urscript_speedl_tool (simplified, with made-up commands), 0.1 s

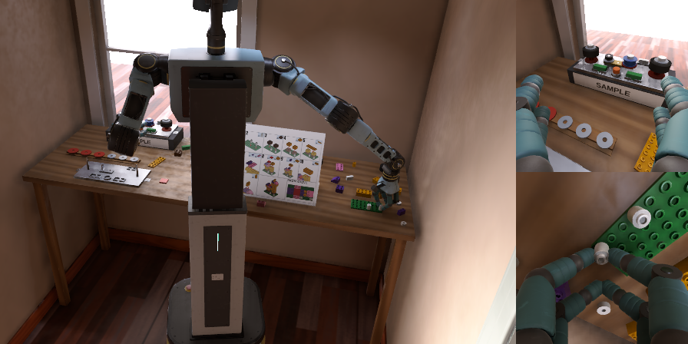R 569 1073 1616, 5 99 9, -54 -5 84, 8, tips 18 -13 130, 19 12 130, -19 5 127, -19 -5 127. L -516 910 1886, -23 23 95, 97 1 23, 112, tips 19 66 131, 19 -66 131, -19 -66 131, -19 66 131. Base. Camera 1904, 2 50 86, 100 -5 0

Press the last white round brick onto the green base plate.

right: speedl(in_tool([-0.001, 0.004, -0.038, 0.00, 0.00, 0.00]), a=5)
right: rq_move(255)
right: set_thumb([0.000, 0.000, 0.000])
right: set_index([0.000, 0.000, 0.000])
right: set_middle([0.000, 0.000, 0.000])
right: set_ring([0.000, 0.000, 0.000])
left: speedl(in_tool([0.000, 0.000, 0.000, 0.00, 0.00, 0.00]), a=5)
left: rq_move(0)
left: set_thumb([0.000, 0.000, 0.000])
left: set_index([0.000, 0.000, 0.000])
left: set_middle([0.000, 0.000, 0.000])
left: set_ring([0.000, 0.000, 0.000])
set_base([0.000, 0.000, 0.00])
